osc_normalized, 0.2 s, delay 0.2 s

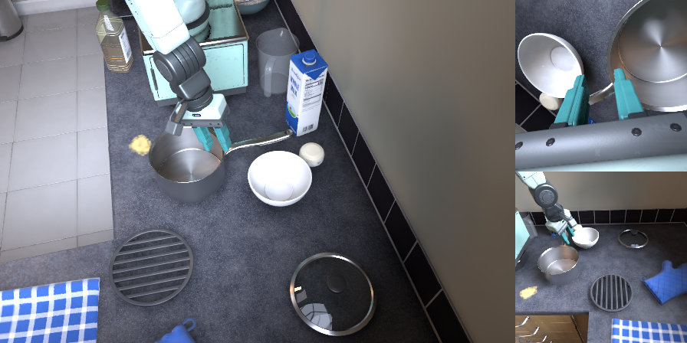R 344 -2 155, 13 22 -97, -46 -85 -26, 34. Camera 975 -74 884, -58 15 -80, 24 97 1

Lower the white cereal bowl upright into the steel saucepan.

[0.026, 0.083, -0.114, 0.021, 0.001, 0.010, 0.28]
